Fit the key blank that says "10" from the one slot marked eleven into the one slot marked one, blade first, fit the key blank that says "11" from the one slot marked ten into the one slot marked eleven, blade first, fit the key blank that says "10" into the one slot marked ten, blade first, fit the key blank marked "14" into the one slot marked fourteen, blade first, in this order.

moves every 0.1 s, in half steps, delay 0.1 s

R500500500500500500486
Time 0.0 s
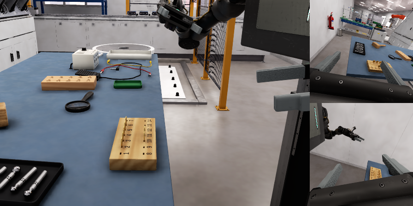C520 R528515478519510402412458479110e547538592 L547529353402517514513496599110e671544333

R498504496
R492512490504502498471
R482526475508504495500
R472540462512506496481
R465556446516508493500
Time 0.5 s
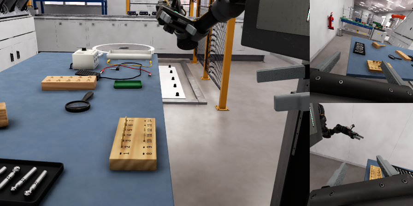C520 R525519473517514402410461479067e542540589 L547529354402517514513496599110e671544333

R461572434518510490486
R467582424521510489500
R475586422520510491485
R488588420521510492500
R500590420522512490485
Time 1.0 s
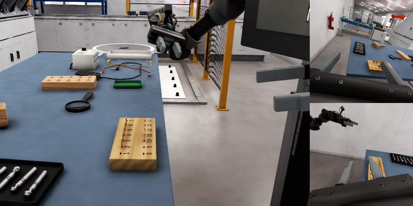C520 R518539455511528405406472481038e532550570 L547529353402517514513496599110e670544333

R515588422522512490500
R529586429521512489496
R538576439520510491500
R542562451520510491500
R539548463520510491500
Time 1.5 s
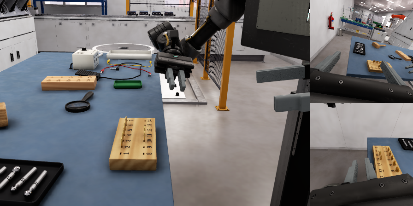C520 R525559438506544410403483485020e531561551 L547529353402517514513496599110e671544333

R532534475519510493500
R521522485513508494500
R512514491509504496500
R507508497507502497500
hold
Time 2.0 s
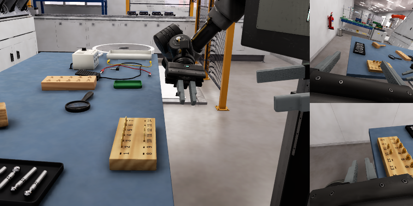C520 R530564434503553415401489489020e529562544 L547529353402517514513496599110e671544333

hold
hold
R493500496
R486502489501502498500
R469504478505502496500
R453508469508504495500e464480466
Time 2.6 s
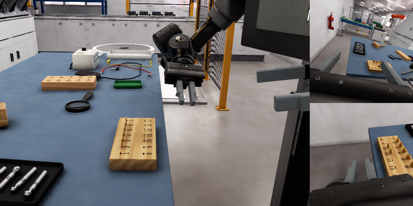C520 R528565433503554416401490490020e527561541 L547529354402517514513496599110e671544333

R434510458509504496500e451468461
R426512452510506495500e452468452
R423512450510506495500
R428514453510508495500
R440512461512506496500
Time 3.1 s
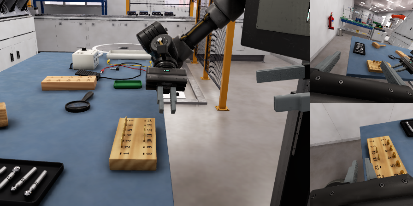C520 R511568422503560420400495493020e517554529 L547529353402517514513496599110e671544333

R453510469512506496500
R464508478509506496500
R474506484508506495500e479476480
R485504493507504497500e481476493
R490500496e484480500
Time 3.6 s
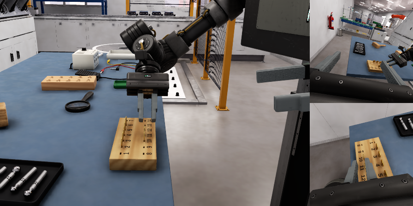C520 R501570415502567425400500498020e511547521 L547529353402517514513496599110e671544333

Re493490500
hold
hold
R500508500500502500500
R500516500
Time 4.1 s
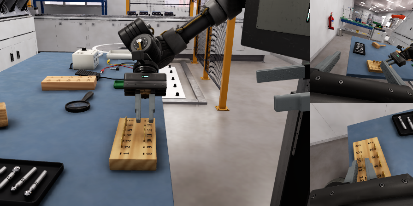C520 R501570415501568426400500498020e510546521 L547529353402517514513496599110e671544333

R500526500
R499528502
R499526502
R499520502
R500510500
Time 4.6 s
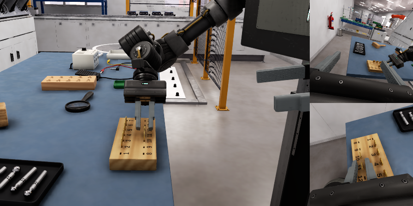C520 R500576415501568426400500499020e512549522 L547529353402517514513496599110e671544333

R500506500
hold
hold
hold
R500500500500500500480
hold
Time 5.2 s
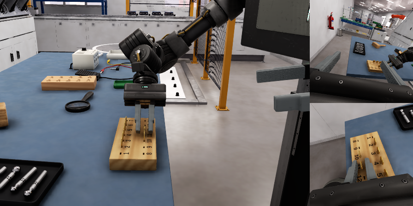C520 R500577415501568426400500499020e513550522 L547529353402517514513496599110e671544333

hold
hold
hold
hold
hold
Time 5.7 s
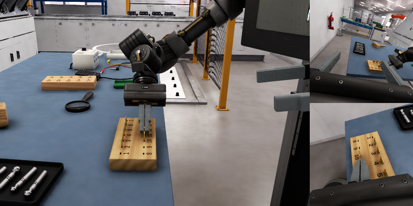C520 R500577415501568426400500499001e513550522 L547529353402517514513496599110e671544333

hold
R500492500
R500484500
R500472500
R498462499
R493454489
R485450474
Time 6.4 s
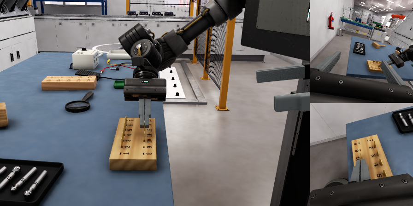C520 R500571414501567426400500499001e510546521 L547529353402517514513496599110e671544333

R471462447
R460476424
R455494416
R456504422
R467518440
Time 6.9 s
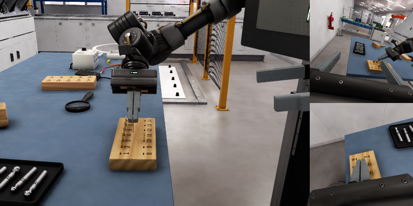C520 R492565399501568426400501499001e506537504 L547529353402517514513496599110e671544333

R477526458
R487530478
R494524491
R498516499
R500508500
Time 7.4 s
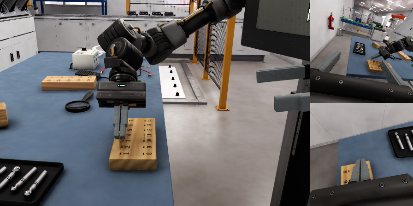C520 R488571391501568426400500499001e507537499 L547529353402517514513496599110e671544333

R500504500
R502502501502500501500
hold
hold
R500500500
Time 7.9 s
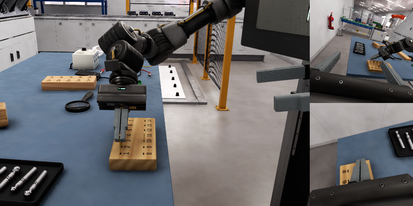C520 R488571391501568427400500499001e507537499 L547529353402517514513496599110e671544333

hold
R500502500
R502506501
R501508503
R499510502
R499510502
R500512500
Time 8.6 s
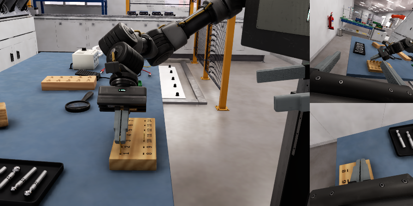C520 R488573391501568427400500499001e507538499 L547529353402517514513496599110e671544333

R500512500
R500510500
R500510500
R500512500
R500512500
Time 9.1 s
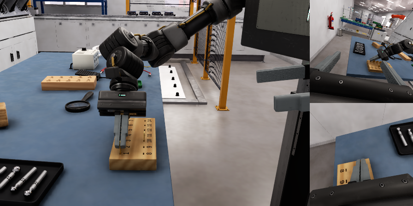C520 R488576391501568427400500499001e508539499 L547529353402517514513496599110e671544333

R502510501
hold
hold
R500502500
hold
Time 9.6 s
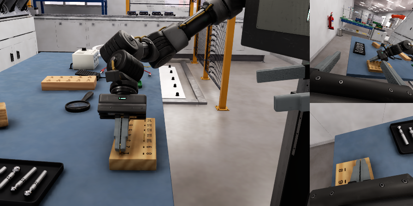C520 R488577391500568427400500499001e508540499 L547529353402517514513496599110e671544333

R500502500500500500519
hold
hold
hold
hold
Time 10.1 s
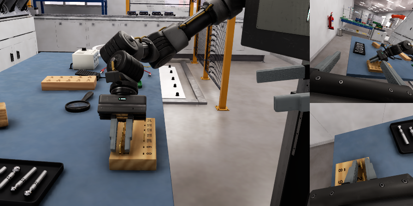C520 R488578391500568427400500499020e508540499 L547529353402517514513496599110e671544333

hold
hold
R500488500e502500497
R501476503e498496496
R506462509
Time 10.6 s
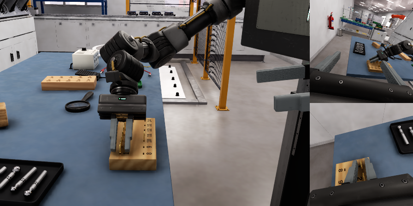C520 R488576391501568426400500499020e509540499 L547529353402517514513496599110e671544333

R514458520
R531468538
R544484555
R548500560
R541502551
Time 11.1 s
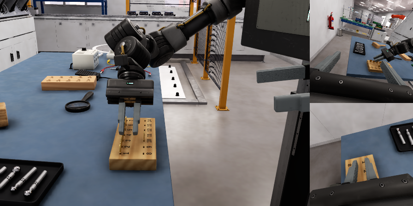C520 R494569400500568427400499499020e508542508 L547529353402517514513496599110e671544333

R532506536
R521504522498498499500
R511504513
R505500508
R502500504
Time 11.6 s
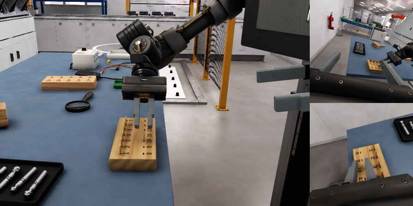C520 R500570407501567426400500499020e509545515 L547529353402517514513496599110e671544333

R502500501
hold
hold
R500506500
R500514500
R502526501
